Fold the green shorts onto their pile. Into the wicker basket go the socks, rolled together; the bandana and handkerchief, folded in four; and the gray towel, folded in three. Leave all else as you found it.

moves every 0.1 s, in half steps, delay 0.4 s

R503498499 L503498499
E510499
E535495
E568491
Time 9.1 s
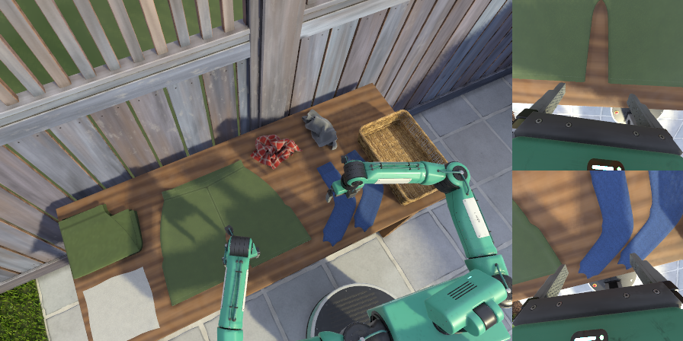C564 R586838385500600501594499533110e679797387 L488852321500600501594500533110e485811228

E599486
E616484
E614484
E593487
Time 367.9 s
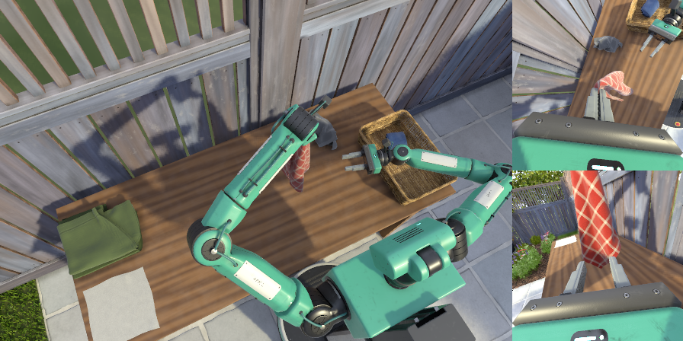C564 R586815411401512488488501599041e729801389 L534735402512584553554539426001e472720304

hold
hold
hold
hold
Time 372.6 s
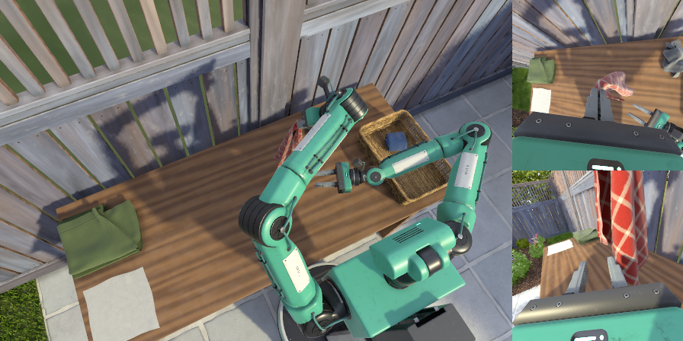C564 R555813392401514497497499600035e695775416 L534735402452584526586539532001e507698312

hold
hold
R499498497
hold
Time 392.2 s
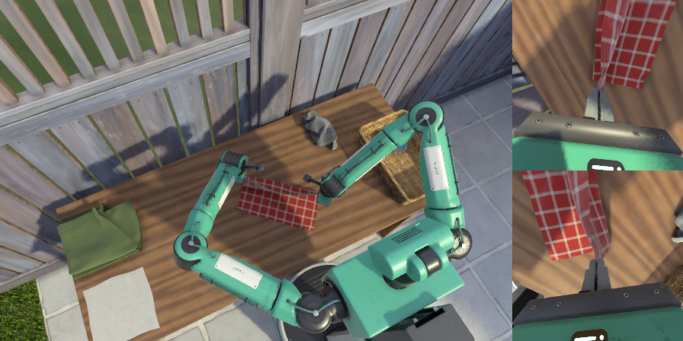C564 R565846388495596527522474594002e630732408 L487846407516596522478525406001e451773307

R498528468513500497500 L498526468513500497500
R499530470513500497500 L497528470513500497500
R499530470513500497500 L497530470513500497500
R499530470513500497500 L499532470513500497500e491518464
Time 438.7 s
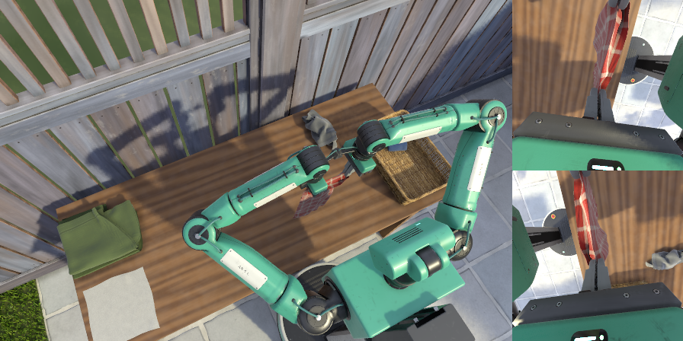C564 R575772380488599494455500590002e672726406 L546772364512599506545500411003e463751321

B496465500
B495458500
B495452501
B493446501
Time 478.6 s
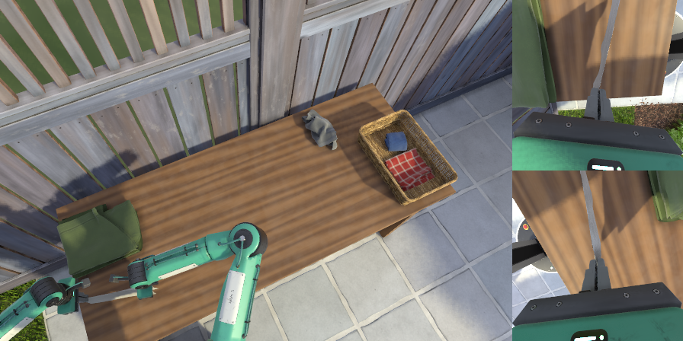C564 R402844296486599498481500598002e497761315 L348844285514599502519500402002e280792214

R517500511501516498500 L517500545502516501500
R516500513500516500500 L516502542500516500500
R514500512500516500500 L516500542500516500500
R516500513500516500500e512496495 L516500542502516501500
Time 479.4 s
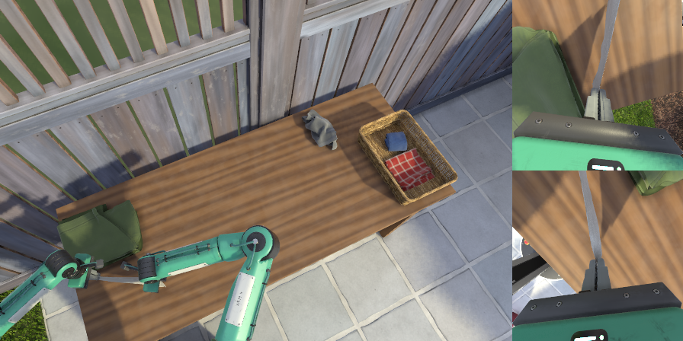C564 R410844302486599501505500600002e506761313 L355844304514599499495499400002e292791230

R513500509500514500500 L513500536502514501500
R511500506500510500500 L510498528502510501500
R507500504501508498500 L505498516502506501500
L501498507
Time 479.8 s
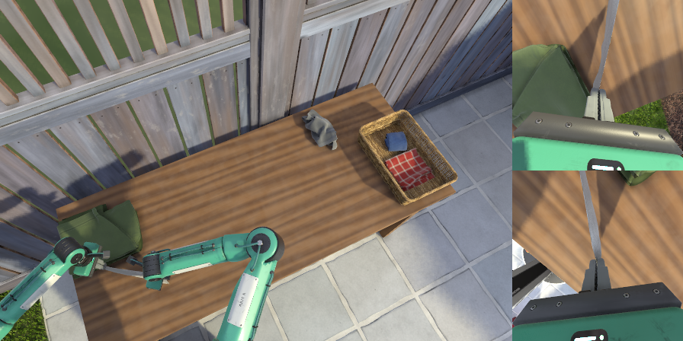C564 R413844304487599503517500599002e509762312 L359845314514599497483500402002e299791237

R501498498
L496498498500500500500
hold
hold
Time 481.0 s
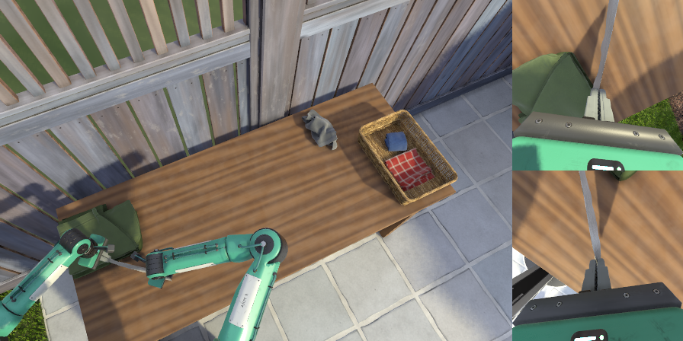C564 R415845306487599504523499597002e511762311 L361845319514599497477500403002e304791241

R497508485502500496500 L494508486505500503500
R493514478505500496500 L493514478508500502500
R491518475505500494500 L491518473508500502500
R491520470507500495500 L491520470511500501500
R493520469510500494500 L492520469512500499500e468508470
R493520469512500495500 L493520469512500499500
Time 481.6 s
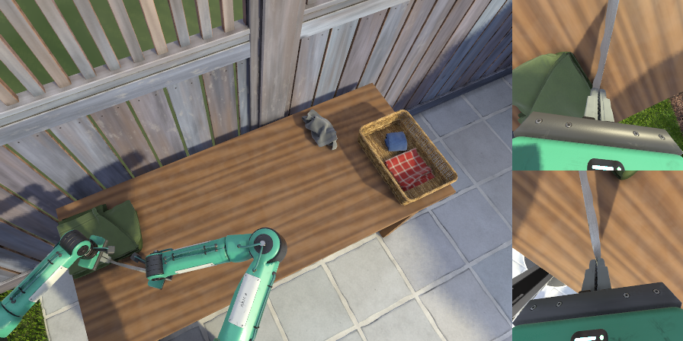C564 R414846305488599505523498597002e508762312 L361846317513599499477502403002e301792239

R495520470512500495500 L492520471512500499500
R495522470512500495500 L492522471513498500500
R494522472512500495500e452502511 L492522471513498500500
R496522473512500495500e448502509 L492520471513500500500
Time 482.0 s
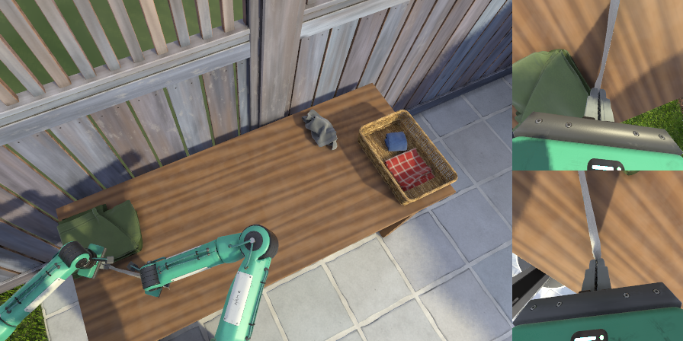C564 R412851299491599511523491597002e500763315 L359851312513599506477509403002e295794233

R496520473513500493500 L493522474514500498500
R496520473513500493500 L493522474514500498500
R496522473513500493500 L494522472514498498500
R496524473512502495500 L493522474513498500500
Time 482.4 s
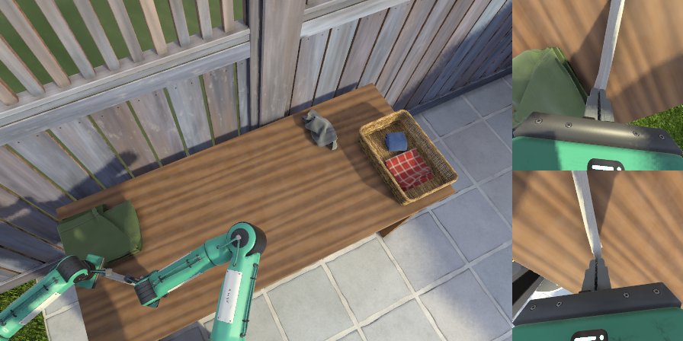C564 R411855294494598518523483596002e493763316 L358855307513598514477517404002e291797228

R498522474512502495500 L493522474513500500500
R497522476512500495500 L495522475514500498500
R498522474514500494500 L493522474514498498500
R498522474514500494500 L492524476514498498500
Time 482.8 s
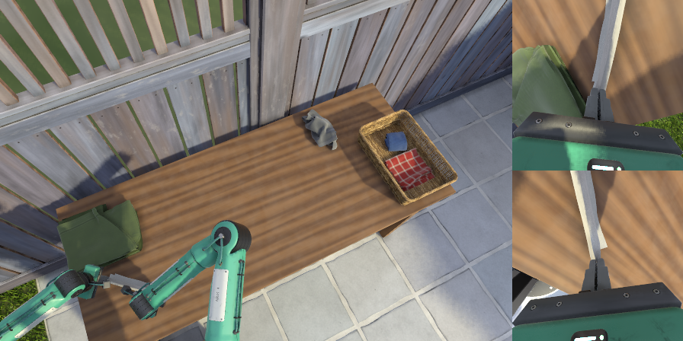C564 R410860288499596528522473594002e478766318 L356860301514596525478528407002e285801219

R498524474514502494500 L494522477514500498500
R497524476514502494500 L494522477514500498500
R497522476513500496500 L492522476514498498500
R499522477512500495500 L493524474514498498500
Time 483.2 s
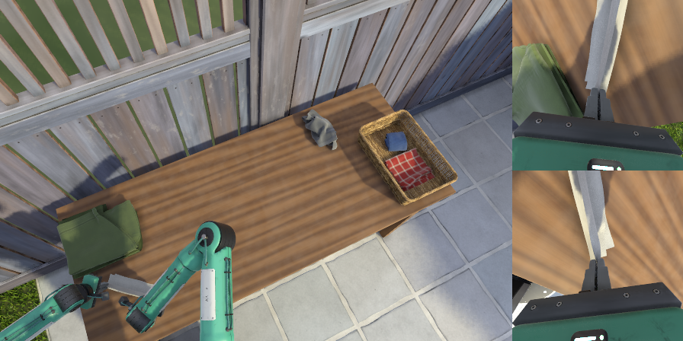C564 R408865283502593538521463590002e465771318 L355865296515593535479537410002e281805211

R499522477513502493500 L495524475514500498500
R499522475514502494500 L495522475514500498500
R498522474513500496500 L492520476514498498500
R498516478511500497500e455522486 L494516481512498499500
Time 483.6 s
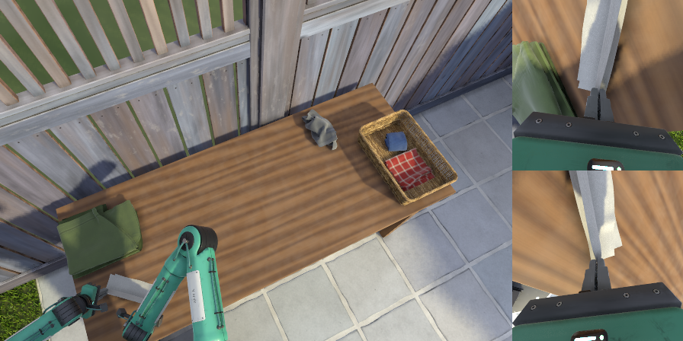C564 R407871278505588547520454586002e452777317 L354870291516588544480547414002e278810202

R500512487e467514485 L497510485507500499500
R504506493503500499500 L497504492504500500500
hold
hold
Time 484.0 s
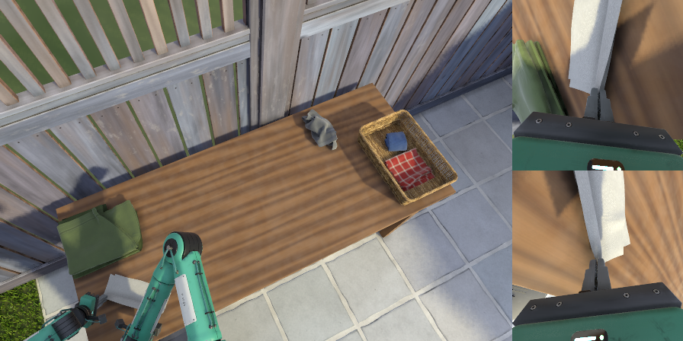C564 R406875273507583555519445581002e440784313 L353875286518583553481555419002e276814194

hold
R503498499501502498510
R503498499501502498514
R503496499
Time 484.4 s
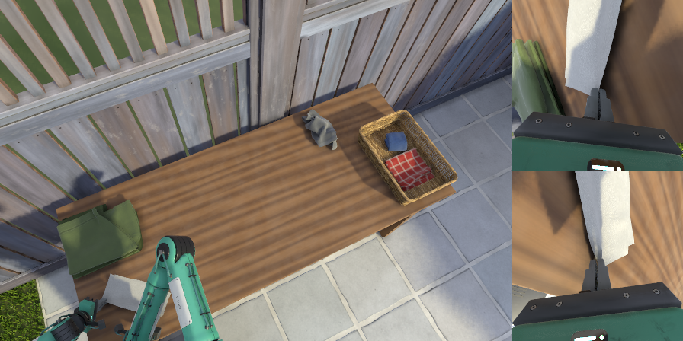C564 R405876272508582557519443580002e438784312 L353876284518582555481558420002e275815192

R503494499
hold
hold
hold
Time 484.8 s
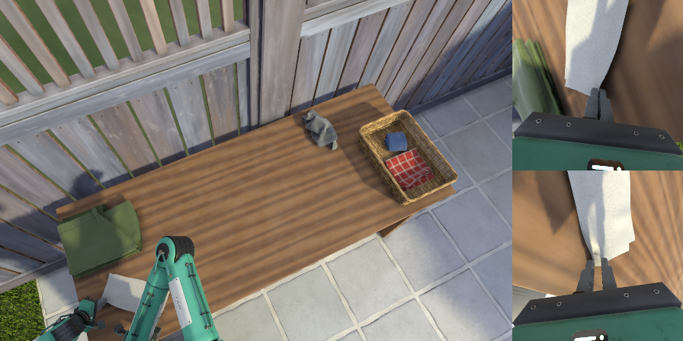C564 R406876272508582557519443580016e438784312 L352876284518582555481558420002e275815192

R502496492500500500503
R499490484497500501505
R498480478494500503500
R498470478489500503504
R496460487479498505500
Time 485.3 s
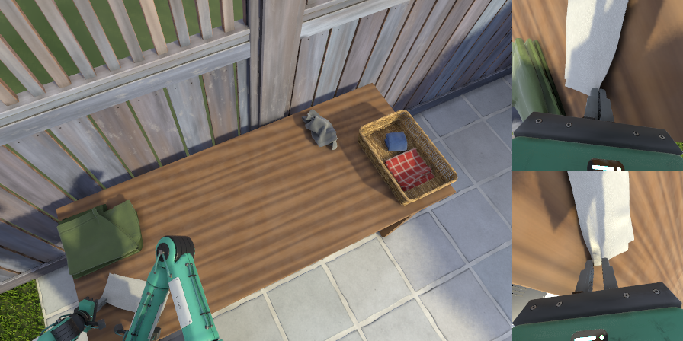C564 R406876272509582557519443580016e437784312 L352876285518582555481557420002e275815192

R495454497474498507500
R492456512475492505500
R490464520478484502505
R485476528483478502500
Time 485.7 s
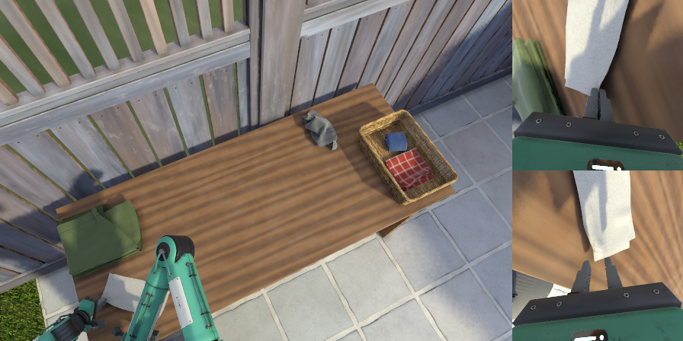C564 R405871268507585551520448583025e441781313 L352876285518582555481558420002e275815192

R482484534488472501500e554468508
R481488540489468499500e551464506
R481488540489466499504
R482490538491468500500
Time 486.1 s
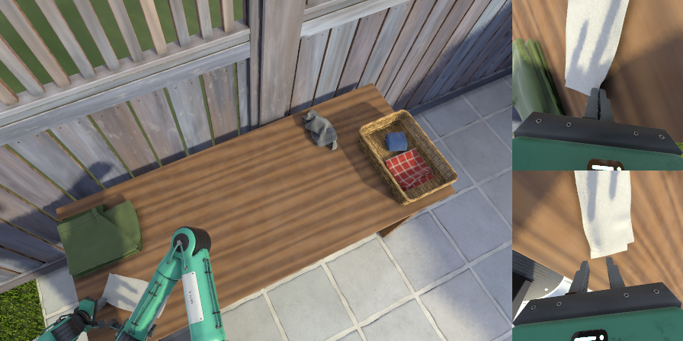C564 R403863271501593536513464592030e456773317 L352876285518582555481557420002e275815192

R482490538491466500500
R481488540490466497500
R482488538490466497504
R482488538491468500500
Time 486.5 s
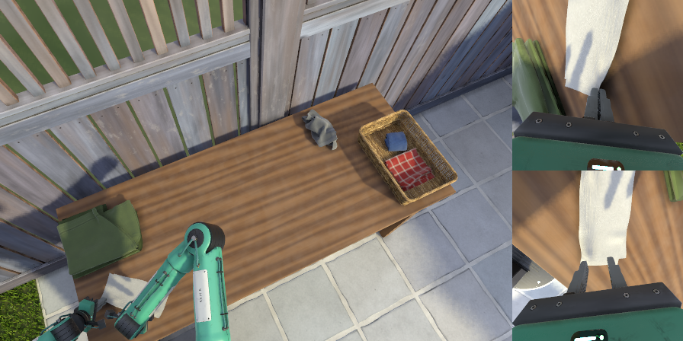C564 R399860279495596528491472596034e466766318 L352876285518582555481557420002e276815192

R482490538491468500500
R480492539491466500500
R477496535491466500504e507498499
R471502530491466500500
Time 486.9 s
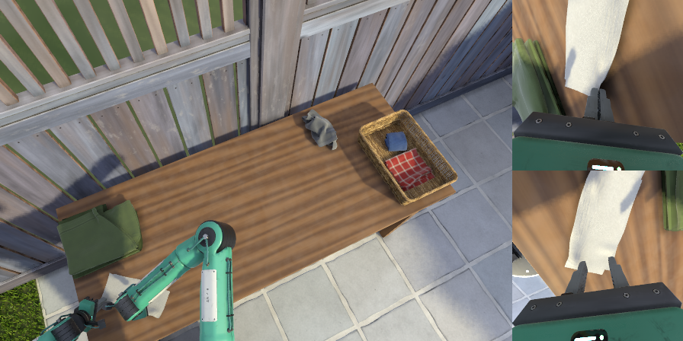C564 R395858288491598519467479592038e474764318 L352876285518582555481557420002e276815192

R463508524492466498500
R458512521492466498500
R456514520492468498503
R458516521491468500500
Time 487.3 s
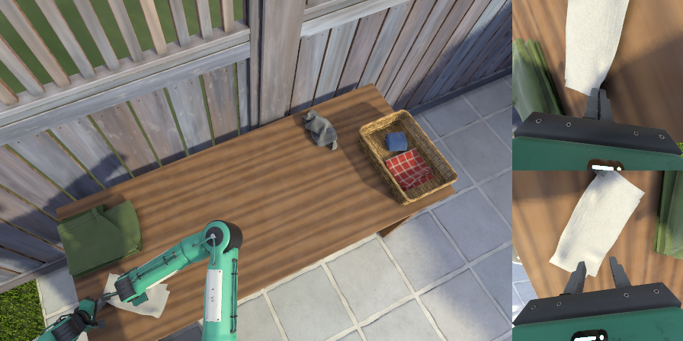C564 R391857295489599511448485584042e476763318 L352876285518582555481557420002e276815192

R459516519493466501500
R459516519493466501500e460526499
R456514520494466499503
R456514520492466498500
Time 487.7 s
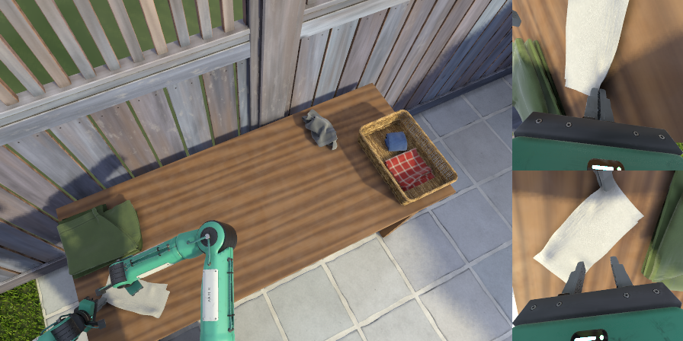C564 R381860301489599500427492568045e470768318 L352876285518582555481557420002e275815192

R458514521492466498500
R460514520493468501500
R464514517493472501500
R473510513496478500500
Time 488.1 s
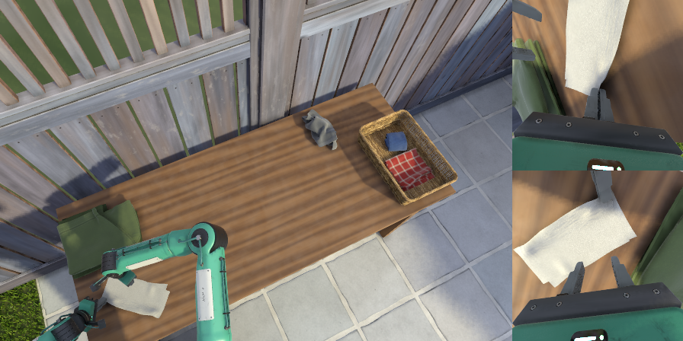C564 R371864305492599492412497548048e461774318 L352876285518582555481557420002e276815192

R484506510498484499503
R493500505
hold
hold
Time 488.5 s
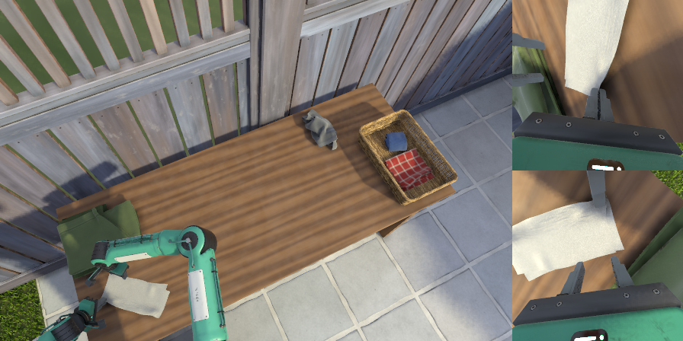C564 R364867309495599484405500530048e455780317 L352876285518582555481557420002e276815192

hold
hold
hold
R499504497
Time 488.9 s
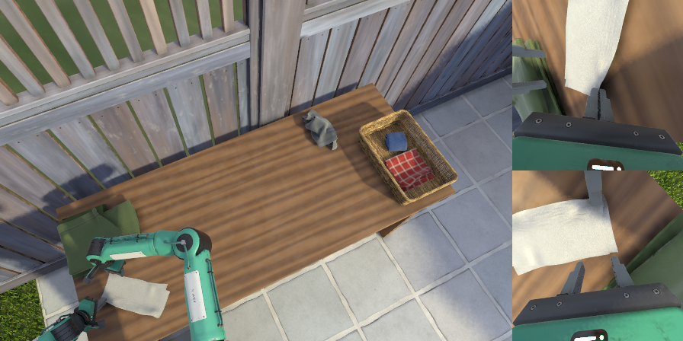C564 R361868310497599483403501523048e452782317 L352876285518582555481557420002e275815192

R498510495
R495520493e488512496
R491528491499500502500e482516495 Le500496504
R489532490
R492532489
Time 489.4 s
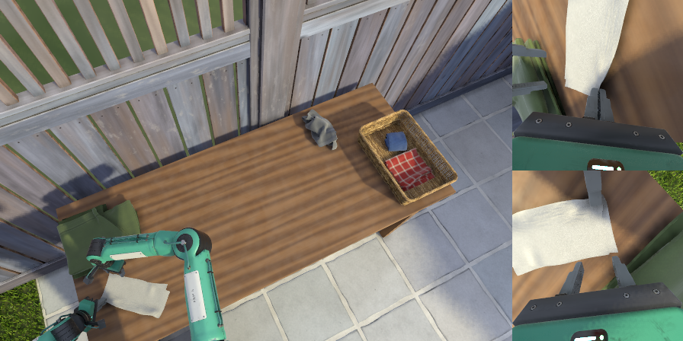C564 R361868310497599483403501523051e451782316 L352876285518582555481557420002e276815192

R494526490
R495514493
hold
R501500498
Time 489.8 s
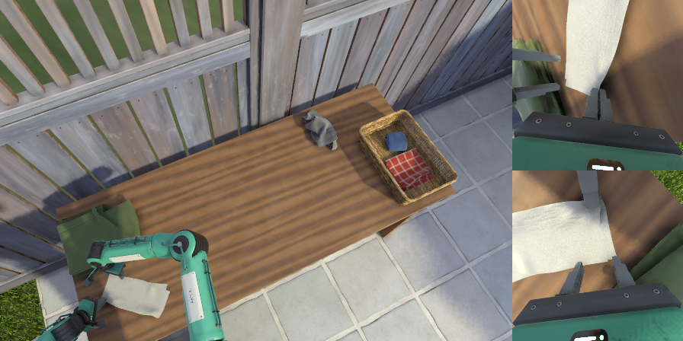C564 R359876308496598483403500523051e448786315 L352876285518582555481557420002e275814192

hold
hold
R503500499
R503502499
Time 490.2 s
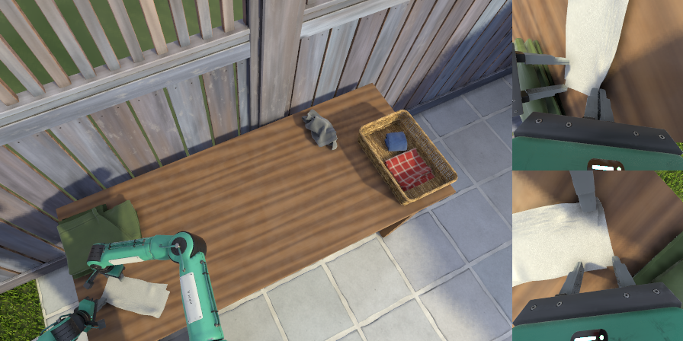C564 R358878307496598483403500523051e447787315 L352876285518582555481557420002e275814192

R503506499
R501506498
R502506496
R502506496500500500497
R502506496500500500496
hold
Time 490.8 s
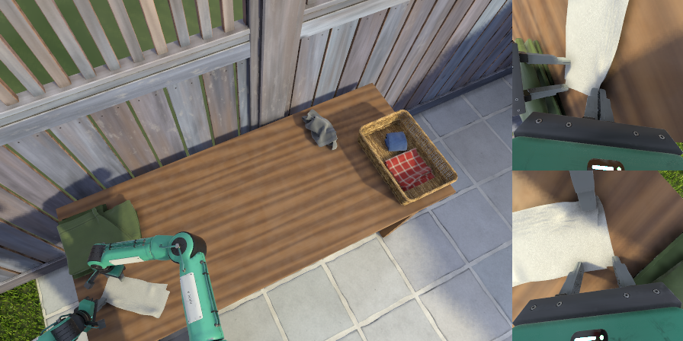C564 R358879307496598483403500523051e447788315 L352876285518582555481557420002e275814192

R502506496499500502503
hold
R502504496
hold
R501504498500500500495
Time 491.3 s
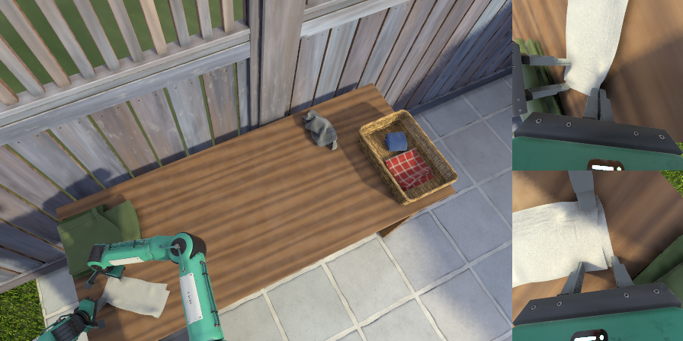C564 R358879307496598483403500523047e446788315 L352876285518582555481558420002e275814192

R499506497
R496504498500500500494
R494504499
R494504499499500502494
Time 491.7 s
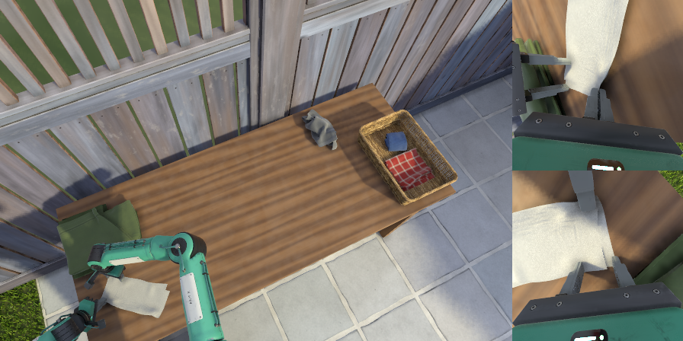C564 R358879307496598483403500523049e446788315 L352876285518582555481557420002e275814192

R494506499
R496506500500500500495
R496504500
R496504500501500503494
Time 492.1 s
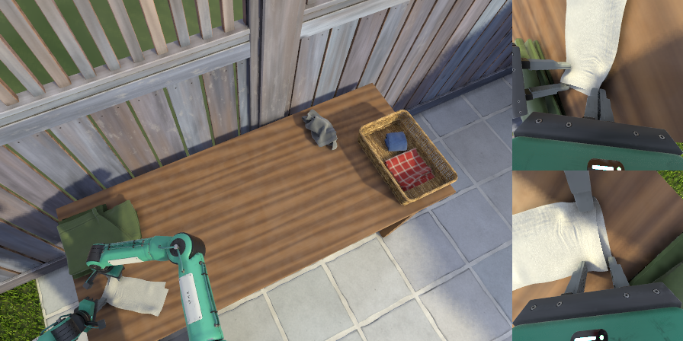C564 R356879308496598483403501523033e445789314 L352876285518582555481557420002e275814192

R495504502
R496504500500500500494
R494504499500500500500
R496504500499500502494
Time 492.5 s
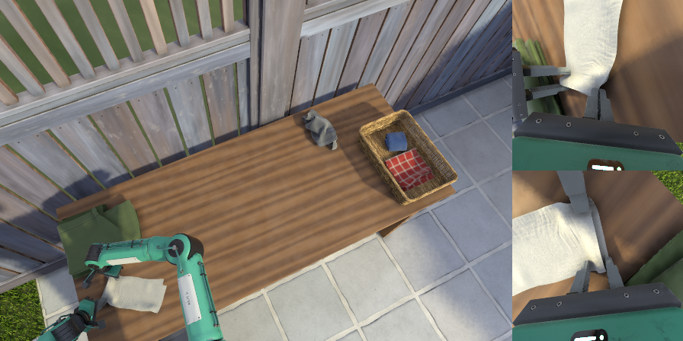C564 R355879308497598483403501523022e444789314 L352876285518582555481558420002e275814192

R501504498
R505504498502500501497
R508504497
R508504497
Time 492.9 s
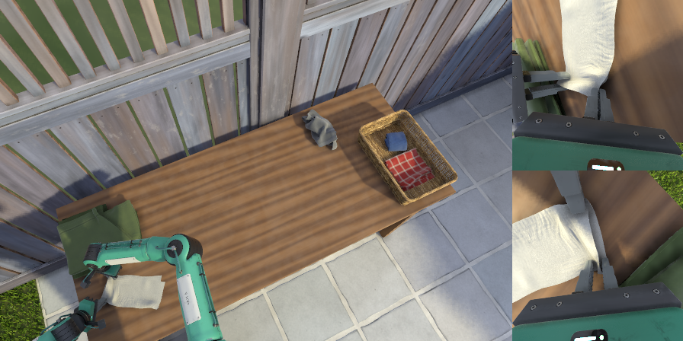C564 R354879308496598483403500523011e443790314 L352876285518582555481558420002e275814192

R508504497
R508504497
hold
hold
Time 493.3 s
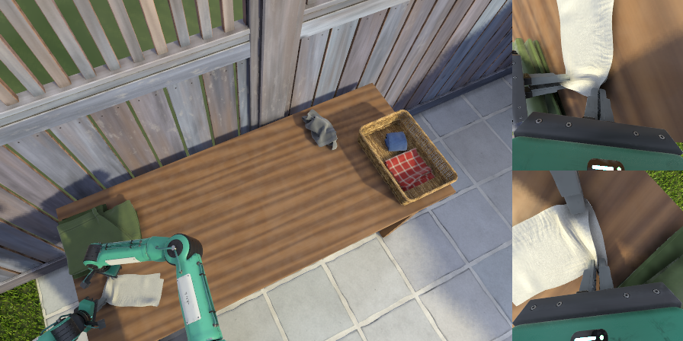C564 R354879308496599483403500523007e444789314 L352876285518582555481558420002e275814192

R505506498
hold
hold
hold
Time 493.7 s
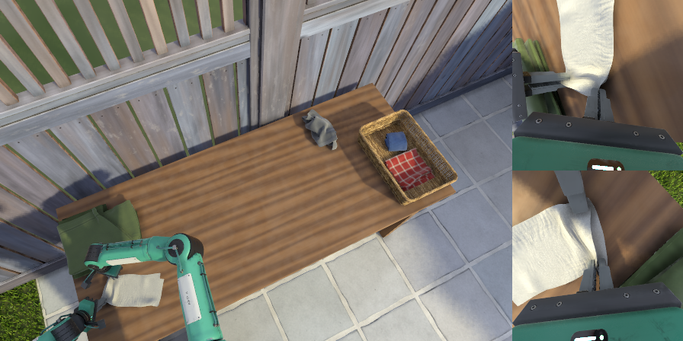C564 R355879308496599483403500523007e444789314 L352876285518582555481558420002e275814192

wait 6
R503498499
hold
R501498498500500500495
R501498498
R503498499500500500508
R503498499
R503500499501500503497
R501500498501500503494
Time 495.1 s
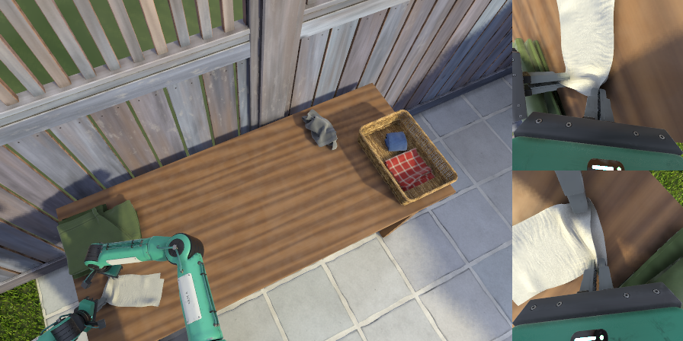C564 R355879308496599483403500523003e444789314 L352876285518582555481557420002e275814192

R503498499500500500495
hold
hold
hold
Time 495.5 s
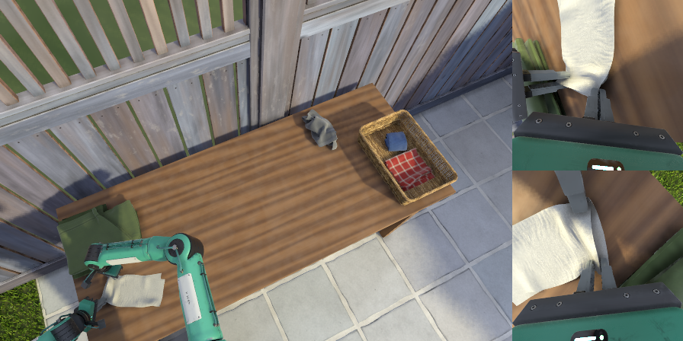C564 R355879308495599484403499523003e445789314 L352876285518582555481557420002e275814192

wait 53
R508496497 L505492498
R513490496 L507482499499498502500
R518476496498500499500 L510470498495498504500
R522460496 L514458498495498506500
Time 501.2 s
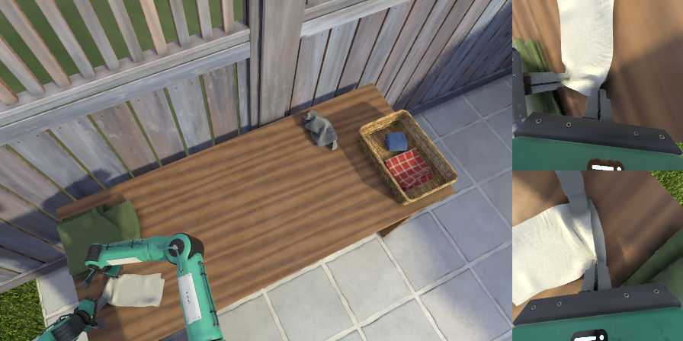C564 R355879308496599483403500523003e444789314 L352876285518582555481557420002e275814192

R526452498 L518452500495498506500
R528450499e525468508 L519448498495498504500
R526450498e523466508 L519448498495498504500
R523448499 L518448500496498503500
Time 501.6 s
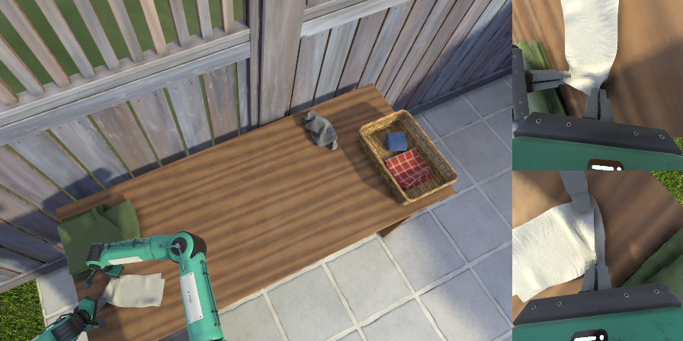C564 R358874307496598483403500523003e448787315 L354871284515583553481555419002e276812196

R523448499497500501500 L520448501496500503500
R522448500 L519448503497500501500
R523448499 L519448503496500500500
R521446499e521472502 L518448500496500500500
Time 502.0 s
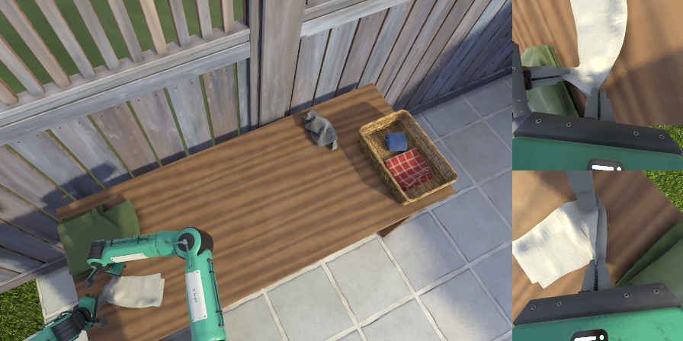C564 R363864307496598483403500523003e454779317 L357860284512586550481552417002e277807202

R523448499e524468501 L519446499496500503500
R523448499e522470500 L518448500496500503500
R523450499498500499500 L518448500497502501500
R522448498497502501500 L518448500496504500500
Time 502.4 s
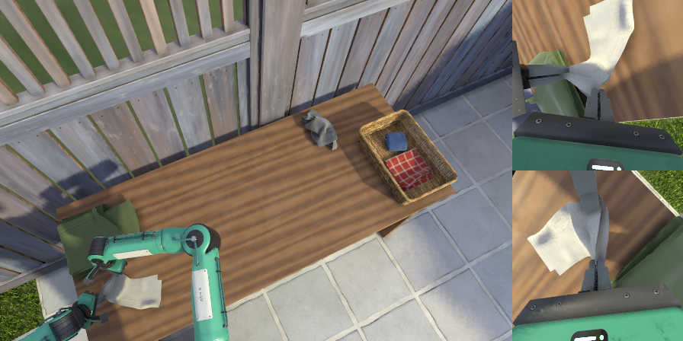C564 R368853307496598482403500523003e461774318 L361849285512587548480549415002e278802207

R521448495499504502500 L517450498496506500500
R522446496500506500500 L517448498496506503500
R522448493498508499500e520472497 L515448497496506503500
R522448493498508499500 L513448496497508501500
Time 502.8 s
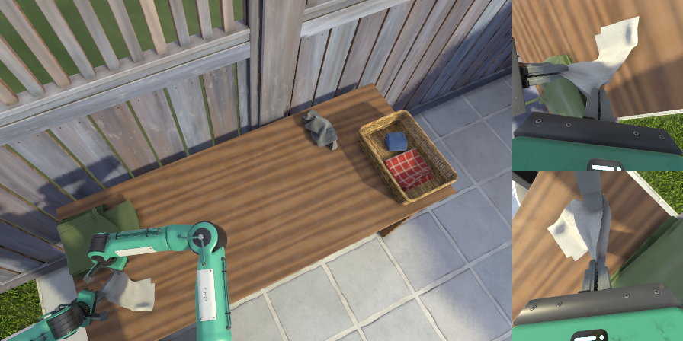C564 R372843307495598481403500524003e466768318 L365839285512588545479547414002e279796212

R522450493500508500500 L513448496497508501500e506464514
R520448492500506500500 L516448495497508501500
R522448493498506499500e522476496 L515448497496508500500
R522448493498508499500e522472496 L513448496496508500500
